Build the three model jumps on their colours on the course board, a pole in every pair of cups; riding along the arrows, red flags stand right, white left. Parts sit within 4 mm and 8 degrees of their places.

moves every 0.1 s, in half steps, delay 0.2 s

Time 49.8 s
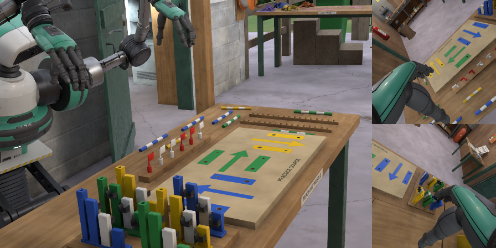C517 R425553529500600500576500435096t515488623i521606624m504606625r487607622l472604602e335545521 L483550645500600501423499564096t515512623i521394624m504394625r487393622l472396602e444564713

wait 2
R500502500 L500502500
Re496492500 Le493492508
Re491484500 Le489486513
R498498501e488480500 L498498501e488482516
Re488480500 Le486482517
R502502499e487476501 Le484478520
Re487474501 Le484476520
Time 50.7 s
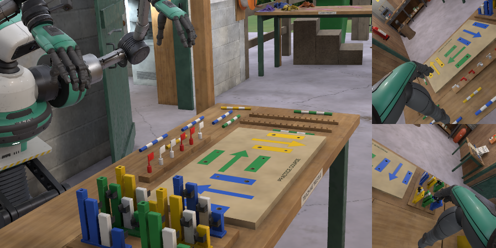C517 R425553529500600500576500435096t515488623i521606624m504606625r487607622l472604602e333541522 L483550645500600501423499563096t515512623i521394624m504394625r487393622l472396602e442560716

Re485470501 Le482472521
Re485470501 Le480470522
Re486468503 L500502500e480468522
Re486466503 Le479466523
Re487466505 Le479464521
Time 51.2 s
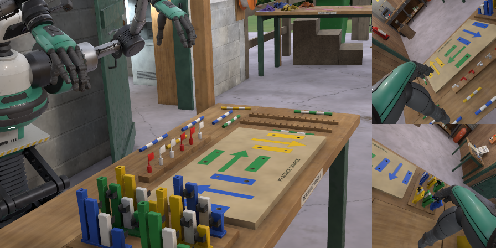C517 R425553529500600500576500436096t515488623i521606624m504606625r487607622l472604602e329533522 L483550645500600501423499563096t515512623i521394624m504394625r487393622l472396602e437553721

Re487466505 Le479464521
R500500500e489468504 Le482464517
Re491468505 Le484466516
Re491470505 L500500500e485468515
Re493472504 L500498500e486468512
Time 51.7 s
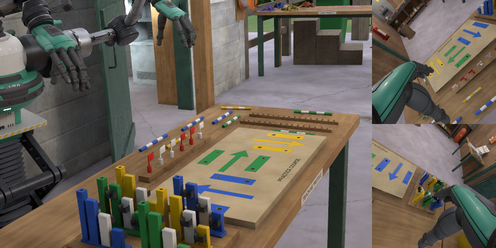C517 R425553529499600500576501436096t515488623i521606624m504606625r487607622l472604602e326524524 L483550645500600501423499564096t515512623i521394624m504394625r487393622l472396602e432543726

R502498499e493474504 Le488470511
R500498500e495478503 L498498501e490476510
R500498500e495482503 Le490480508
Re496486502 Le494484506
R500496500 L500496500
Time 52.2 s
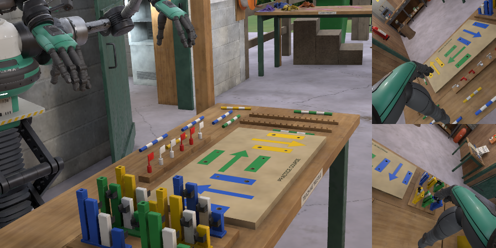C517 R425554529499600500577501436096t515488623i521606624m504606625r487607622l472604602e324517525 L483550645500600501423499564096t515512623i521394624m504394625r487393622l472396602e429536729

Re498494501 Le496492502
hold
hold
hold
hold
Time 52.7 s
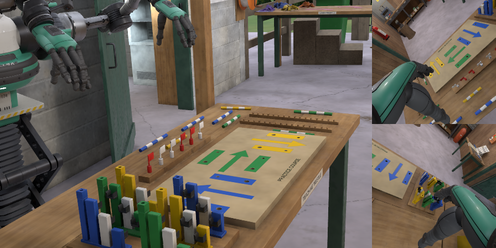C517 R425554529499600500576501436096t515488623i521606624m504606625r487607622l472604602e324516525 L483550645500600501423499564096t515512623i521394624m504394625r487393622l472396602e429534730

hold
hold
Ri499500500m500491500r500498500
Ri497500500m500470494r500475500l501490505
Ri495500500m501448474r501445484l504460505
Ri495500500m502451454r502442458l507438483
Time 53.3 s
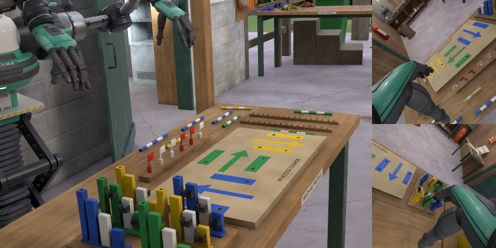C517 R425553529500600500576501436096t515488623i520606624m504593624r487598622l472602604e324516525 L483550645500600501423499564096t515512623i521394624m504394625r487393622l472396602e429534730

Rm502472458r502465448l506450456
Rm501492477r501489468l503478457
Rl500499478
Rm500500498r501500498l500501494
Rr501500498l501500498
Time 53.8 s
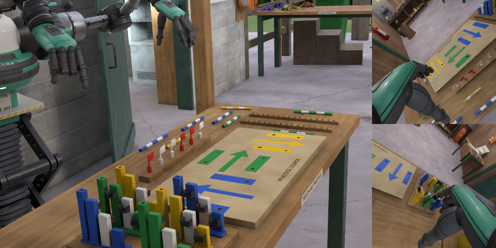C517 R425553529500600500576501436072t515488623i515605624m506544575r490540570l479539563e324516525 L483550645500600501423499564096t515512623i521394624m504394625r487393622l472396602e429534730

Rr500500498l501500498
Rr500500498
Rr500500498l500500498
Rr500500498
Rl500500499
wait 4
L513498491495492496500
L529498477492482490500
L545500466488468482500
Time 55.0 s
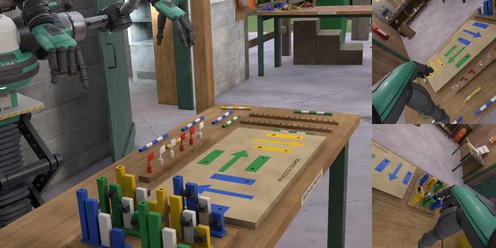C517 R425553529500600500576501436072t515488623i515605624m506544574r490540567l479539560e324516525 L483550645500600500422500563096t515512623i521394624m504394625r487393622l472396602e429534730

L557502458485456472500
L561506453483448466500
L560512451486446462500
L555524454490454465500e534476449
L547534461494464472500e533476448
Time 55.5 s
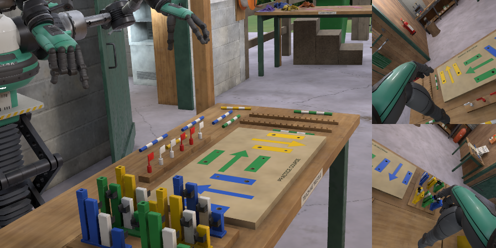C517 R425553529500600500576501436072t515488623i515605624m506544574r490540567l479539560e324516525 L500551634527596493407528526096t515512623i521394624m504394625r487393622l472396602e435530722

L530536476497476481500
L512534489498488492500
L504520498498496496500
hold
hold
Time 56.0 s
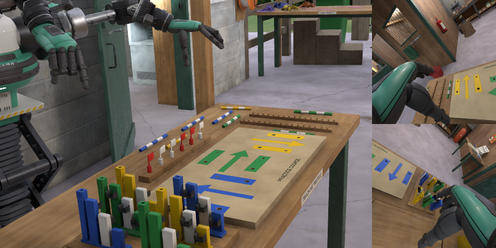C517 R425553529500600500576501436072t515488623i515605624m506544574r490540567l479539560e324516525 L507558628542591496410542507096t515512623i521394624m504394625r487393622l472396602e440527714

hold
hold
Le504512500
Re500498500 Le504522498
Re500498500 Le504528498
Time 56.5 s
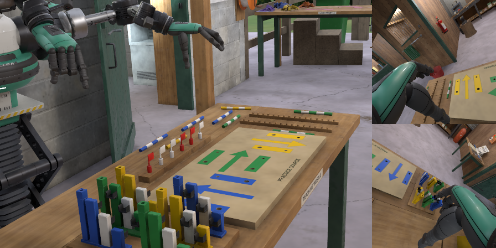C517 R425553529500600500576501436072t515488623i515605624m506544574r490540567l479539560e324516525 L507558628542591496410542507096t515512623i521394624m504394625r487393622l472396602e440528714

Le503526496
L500500500e503528496
Le503528496
Le503528494
Le501530497
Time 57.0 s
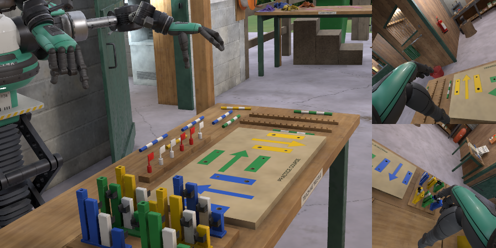C517 R425553529500600500576501436072t515488623i515605624m506544574r490540567l479539560e324516525 L507559628542591497410542507096t515512623i521394624m504394625r487393622l472396602e441535714

Le502532495
Le502528495
Le502534492
Le501538490
Le500540488
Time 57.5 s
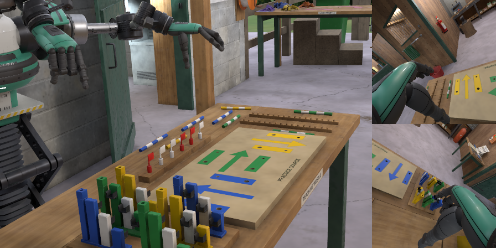C517 R425553529500600500576501436072t515488623i515605624m506544574r490540567l479539560e324516525 L507559628542591497410542507096t515512623i521394624m504394625r487393622l472396602e441544712

Le498546488
Le498548483
L501498502e496554477
Le495560471
Le492564465
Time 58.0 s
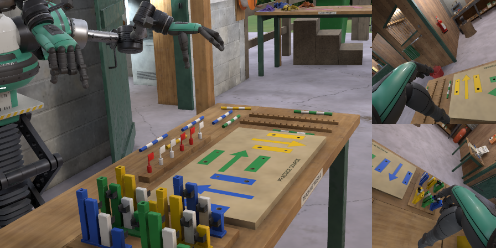C517 R425553529500600500576501436072t515488623i515605624m506544574r490540567l479539560e324516525 L507558628542591496410542507096t515512623i521394624m504394625r487393622l472396602e441556708

Le489568458
L500498500e486568450
Le483568443
Le477566437
L501500502e474562432
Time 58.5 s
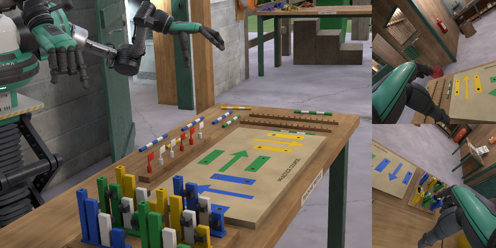C517 R425553529500600500576501436072t515488623i515605624m506544574r490540567l479539560e324516525 L507558628542591496409542507096t515512623i521394624m504394625r487393622l472396602e438574697

Le471556427
Le474544437
hold
hold
hold
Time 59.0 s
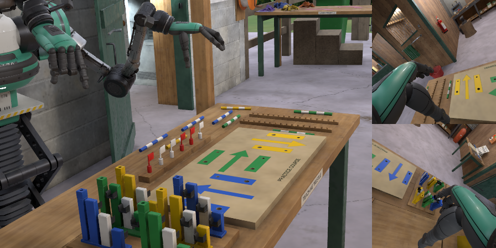C517 R425553529500600500576501436072t515488623i515605624m506544574r490540567l479539560e324516525 L507559628542591497409542508096t515512623i521394624m504394625r487393622l472396602e431586681

L498498501499498498500
hold
R502502504504502498500 L500500500500500500500
R505504513511504494500
R509506525518504492500e497500499
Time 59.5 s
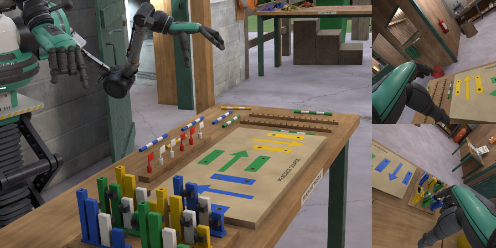C517 R426554530501600502576501435072t515488623i515605624m506544574r490540567l479539560e324516525 L507559628542591497410542507096t515512623i521394624m504394625r487393622l472396602e431586681

R512506534526506490500e500500500
R517506543535510485500e496506497
R520506553546514484500e496506497
R523500563557518483500e494506497
R524494569566524482500e496506497
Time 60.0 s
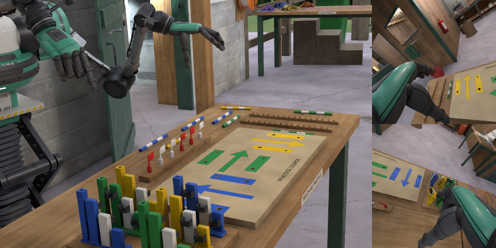C517 R431555542514594533570514430072t515488623i515605624m506544574r490540567l479539560e323517524 L507559628542591497410542507096t515512623i521394624m504394625r487393622l472396602e432586681

R524486573574528482500e494506497
R525476571584532486500e491508496
R528464567594536489500e491510496
R530454559604542493500e493516495
R530442545611548498500e491514496 Le500502500
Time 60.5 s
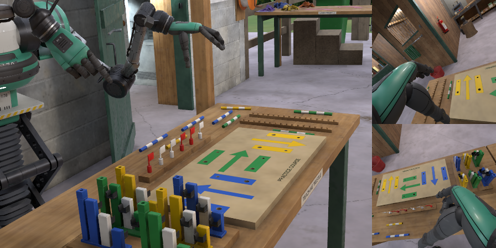C517 R438549561539553575556552435072t515488623i515605624m506544574r490540567l479539560e322518524 L507559628542591497410542507096t515512623i521394624m504394625r487393622l472396602e431586682

R530434525618550503500e490512494
R530434501626552509500e490512494
R530438479633554514500e490514494
R530452459639554517500e490516494
R528470443642554522500
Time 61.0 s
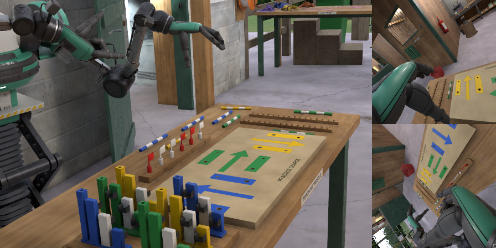C517 R448530565576472559534594500072t515488623i515605624m506544574r490540567l479539560e320521522 L507559628542591497410542507096t515512623i521394624m504394625r487393622l472396602e431586681

R526496435643554524500
R521532438644554526500
R515564444641554528500
R506584449636556528500e517508502
R499590453633562525500e521498505
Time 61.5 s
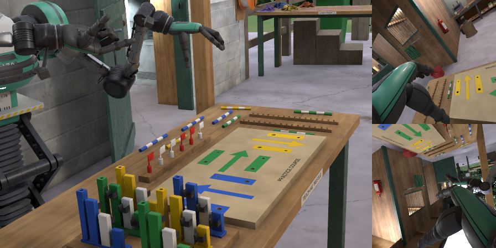C517 R455533545590475465543539581072t515488623i515605624m506544574r490540567l479539560e320525522 L507559628542591497410542507096t515512623i521394624m504394625r487393622l472396602e432586681

R492580452627566519500e523486508
R484564454618570515500e525474512
R477548458610572510500e526466513
R473540463603576505500e524466514 Le501502502
R469530469592578502500e520464516
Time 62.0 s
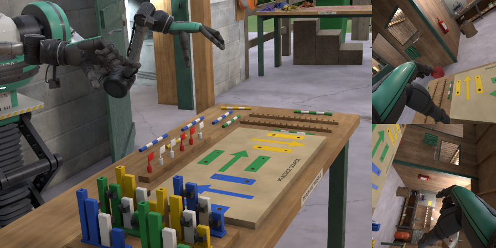C517 R450556531552553433585468541072t515488623i515605624m506544574r490540567l479539560e326521524 L507559628542591497410542507096t515512623i521394624m504394625r487393622l472396602e431586681

R462528477582580500500e519462517
R456522486572580499500e517462518
R453516494564578499500e517466518
R452514499555576500500e517470518
R453508501546572500500e515468519
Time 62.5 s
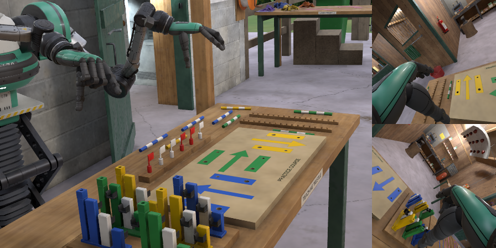C517 R437565527514593466580469450072t515488623i515605624m506544574r490540567l479539560e331513528 L507559628542591497410542507096t515512623i521394624m504394625r487393622l472396602e432586682

R455506504537566500500e512470518
R456500508528560501500e510472518
R458498511522554502500e511478517
R465496510517548502500e508480514
R471494509513540502500e508486511
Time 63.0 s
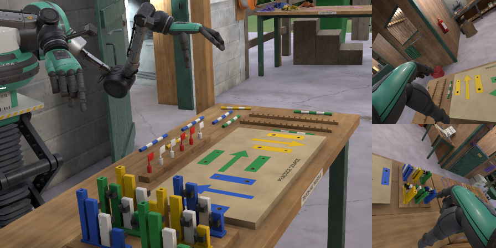C517 R423567530502600493531493405072t515488623i515605624m506544574r490540567l479539560e333506532 L507559628542591497410542507096t515512623i521394624m504394625r487393622l472396602e432586682

R476492506511532503500e506486511
R481496506508524502500e504490507
R487496505504514503500e503494505
R493498504501506502500e502496504
hold
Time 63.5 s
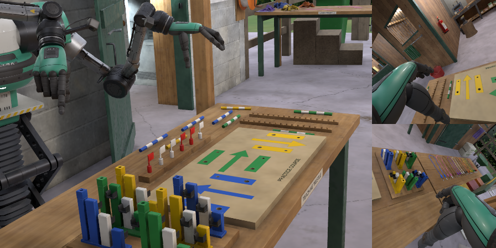C517 R418566532500600500509500400072t515488623i515605624m506544574r490540567l479539560e335503534 L507558628542591497410542507096t515512623i521394624m504394625r487393622l472396602e432585682

hold
R500498500500500500500
hold
hold
R500500500
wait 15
B503505499
B509516495
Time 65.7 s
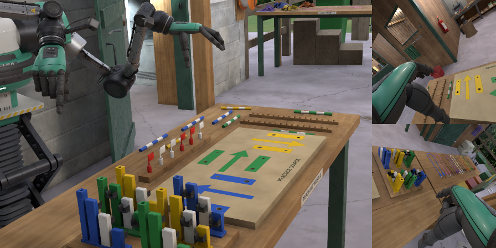C517 R418566532500600500508500400072t515488623i515605624m506544574r490540567l479539560e335503535 L507559628542591497410542507096t515512623i521394624m504394625r487393622l472396602e432586682

B517530491
B523541488
B527547487
B526546487
B522538489
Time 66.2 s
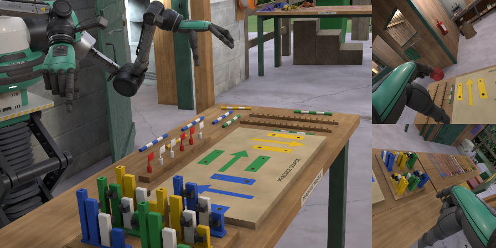C517 R432566536500600500505500400072t515488623i515605624m506544574r490540567l479539560e349503541 L524559629542591495410542510096t515512623i521394624m504394625r487393622l472396602e450586685

B515526492
B507512496
hold
L489492497
hold
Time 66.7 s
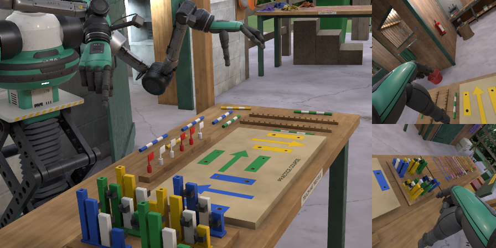C517 R443566538499600500503500400072t515488623i515605624m506544574r490540567l479539560e359503546 L537559629541591494410542512096t515512623i521394624m504394625r487393622l472396602e464586687

hold
hold
hold
hold
hold
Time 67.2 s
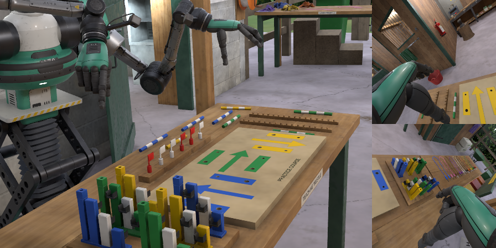C517 R442566538500600500503500400072t515488623i515605624m506544574r490540567l479539560e359503545 L537559629542591494410542512096t515512623i521394624m504394625r487393622l472396602e464586687

hold
hold
R502500478499504498500t500504501i500490502
R500498454500508496500t500510502i500484502
R500498425499516489500t500511501i500485501
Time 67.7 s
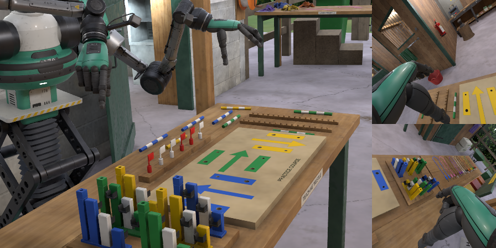C517 R442566538500600500502500400071t515488623i515605624m506544574r490540567l479539560e359503545 L537559629542591494410542512096t515512623i521394624m504394625r487393622l472396602e464586687

R502500403499522485500t500513500i500489500
R499502391498528483500t500510500i500489500e489516488
R500502388496530480500t500511500i500489500e497516490
R500504388493532479500t500511500i500489500e500520491
R500512388493534479500t500510500i500488500e510526492
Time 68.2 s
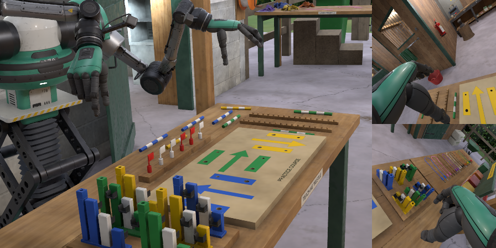C517 R442566515511599497484499401042t515505625i515582626m506544574r490540567l479539560e356507542 L536558629542591494410542512096t515512623i521394624m504394625r487393622l472396602e464585687

R502522392491534480500t500510500i500494500
R502534396492532482500t500509500i500494500
R503552405491526484500i500498500
R502570417491522487500t500507498i501488497m500500499r500501498l500501499
R501582440492516490500t500501500i500499500m500500501r500501499l500501500
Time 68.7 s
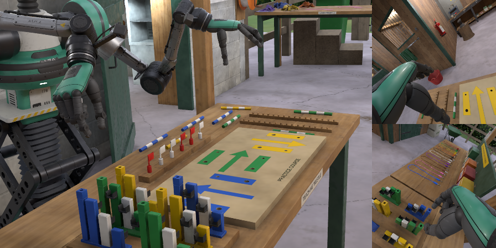C517 R443574483526595484454498411019t515522625i515569626m506544574r490540567l479539560e362517540 L536559629542591494410542512096t515512623i521394624m504394625r487393622l472396602e464586687

R500582463494512494500t500503500i500498500m500500501e530544504
R500568484t501514497i502489497m500500498r500500499l500500499
R503546496498504496500t500502500i500502500m500500499r500500501l500499500
R500524500i499506501m500500501
Rr500500501l500500501
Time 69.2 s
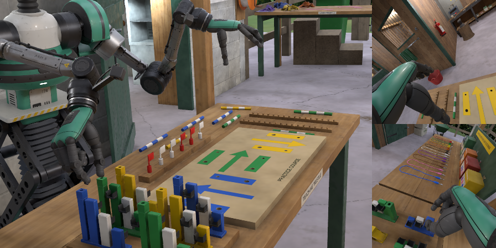C517 R443592473529593478446497416004t516533623i517559624m506544573r490540565l479539559e368528541 L537559629542591494410542512096t515512623i521394624m504394625r487393622l472396602e464586687

Rm500500501
R500498500
R500500500
R492506498498498501500
R485512497
R486518496
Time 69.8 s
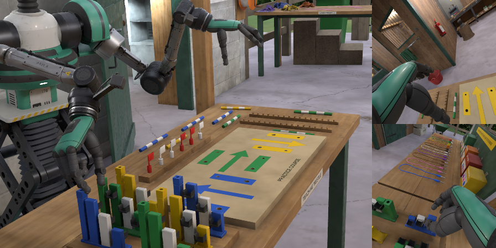C517 R443593473530593477446497416014t515527624i515567625m506544575r490540566l478539560e367528541 L537559629542591494410542512096t515512623i521394624m504394625r487393622l472396602e464586687

R495524498
R500528500
R501524502t500503500i500498500
R500518500t500505499i500496499m500500499r500500499l500500499
R500512500t501514497i502487497m500500497r500500497l501500498
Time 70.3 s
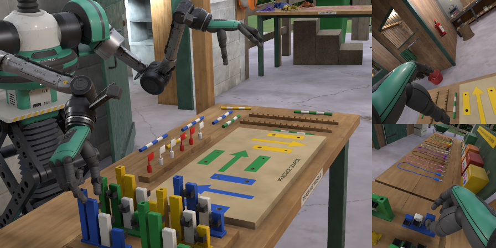C517 R441599473530593477446496416013t515527624i515567625m506544575r490540566l478539560e367531540 L536559629542591494410542512096t515512623i521394624m504394625r487393622l472396602e464586687

R500506500t500502500i500497500m500500499r499500500l501500500
Rt501508498i501492498m500500499r500500499l500500499
Rt499494501i498506501m500500502r500500501l500500501
Rt500503499i500497499m500500501
Rt501511497i502488496m500500497r500500498l500501498
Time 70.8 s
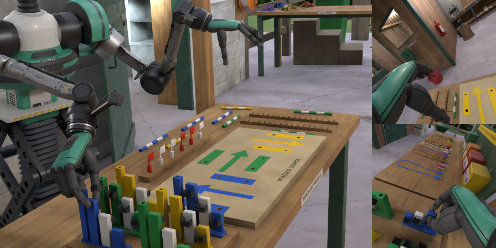C517 R441602473530593477446496416001t516535623i516559624m506544573r490540565l479539559e367532540 L536558629542591494410542512096t515512623i521394624m504394625r487393622l472396602e464586687

Rt502516495i503484494m500500497r500500497l501500497
Rt501509497i501491497m500500497r500500497l501500497
R498490501t501510497i501490497m500500497r500500497l501501498
R498474501t501511497i501489497m500500497r500500497l500500498
R501450502t501512496i502488496m500500497r500500497l500500498
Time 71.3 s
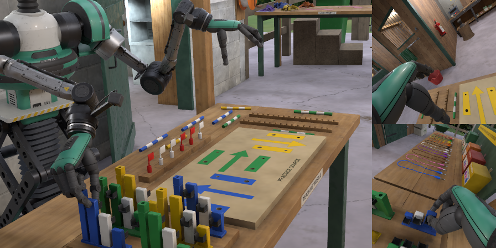C517 R441601473530593477446496416000t515536623i516558624m506544570r490540562l479540556e367532540 L537559629542591494410542512096t515512623i521394624m504394625r487393622l472396602e464586687

R503428505t501514495i502487495m500500497r500500497l500500498
R505410509t502515495i503486495m500500497l500501498
R507400517i503485495m500500497r500501498l500501498
R515400531t502516495i502484494m500500497e499450510
R522404545t502519493i502481492m500501498l500501499
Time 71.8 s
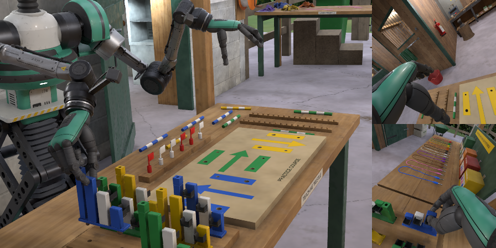C517 R442582475530593477446496416000t515536623i517558625m507544565r490540558l478541552e364523540 L537559629542591494410542512096t515512623i521394624m504394625r487393622l472396602e464586687

R533416560t503522491i504479490r499501499l500501499
R538432573t504525489i505476488
R545452585t504527488i505474487r500501499
R547470590r500502499e534478529
R549486594502500499500e538482532
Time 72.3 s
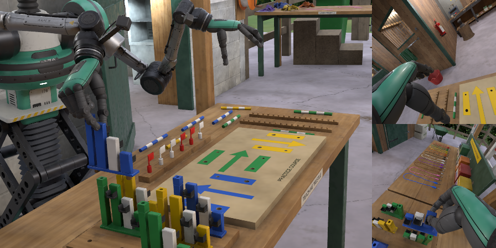C517 R451562491530593477446496416000t515537623i516557624m507545563r490542556l478542551e368514545 L536559629542591494410542512096t515512623i521394624m504394625r487393622l472396602e464586687

R549500597e542492531
R548518595e544504530
R546540589501500497500e542516527
R540562576e540526523
R531580561e538534520 Le504504498
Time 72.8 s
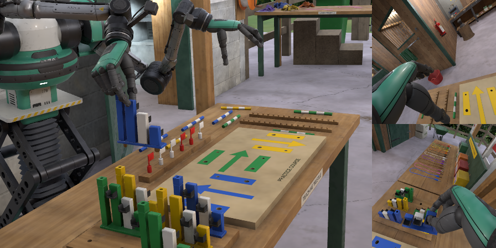C517 R463562513530592477446497416000t515537623i517557625m507545563r490543556l478542551e379513553 L537558629542591494410542512096t515512623i521394624m504394625r487393622l472396602e464586687

R522588540e531538515
R513586525
R505574513
R500554504
R500530500
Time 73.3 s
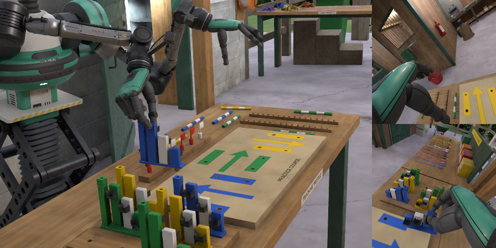C517 R470584525531592477446497416000t515537623i517557625m507545563r490543556l478542551e386523556 L537558629542591494410542512096t515512623i521394624m504394625r487393622l472396602e464586687

R500514500t505527487
hold
hold
hold
hold
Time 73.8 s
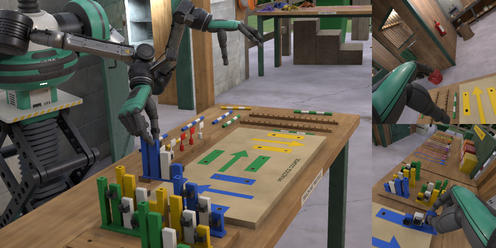C517 R470590526531592477446497416000t515537623i517557625m507545563r490543556l478542551e387525556 L537559629542591494410542512096t515512623i521394624m504394625r487393622l472396602e464586687

hold
R497498499
R497496499500502500500
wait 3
B501500500
B507501500
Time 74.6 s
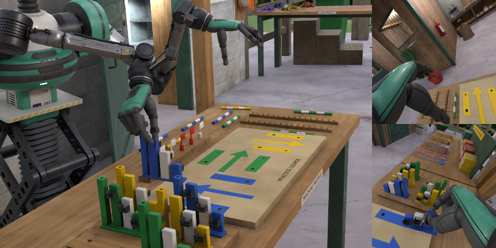C517 R470590525531592477445497416000t515537623i517557625m507545563r490543556l478542551e387525556 L537559629542591494410542512096t515512623i521394624m504394625r487393622l472396602e464586687

Rt506526488 B515503500
B524505500
B529507500
R505504497 B533508500
B534509500
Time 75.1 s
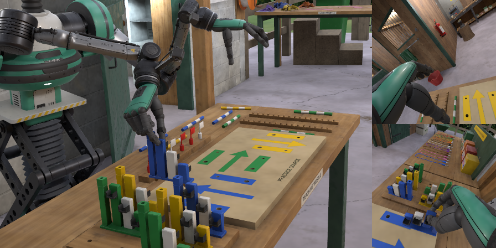C517 R479590520531592477445497416000t517537623i517557625m507545563r490543556l478542551e395525551 L546559623542591494410542512096t515512623i521394624m504394625r487393622l472396602e472586682

B533508500
B529507500
B524506500
B518504500
B510502500
